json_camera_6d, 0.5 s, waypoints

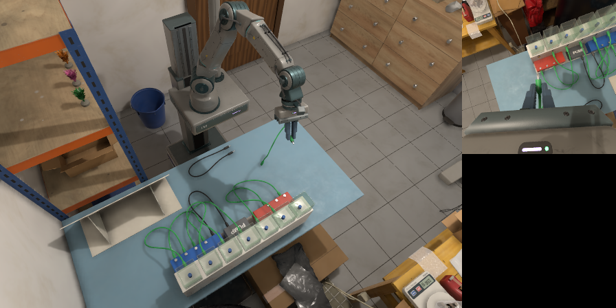R 224 -68 1078, 10 82 56, -96 22 -16, 11. Base. Camera 1266, 2 -53 -84
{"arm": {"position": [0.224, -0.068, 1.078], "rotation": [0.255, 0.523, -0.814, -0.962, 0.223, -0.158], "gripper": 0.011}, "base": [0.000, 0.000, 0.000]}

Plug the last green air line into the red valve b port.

{"arm": {"position": [0.191, 0.064, 1.214], "rotation": [0.393, 0.489, -0.778, -0.906, 0.353, -0.236], "gripper": 0.000}, "base": [0.000, 0.000, 0.000]}
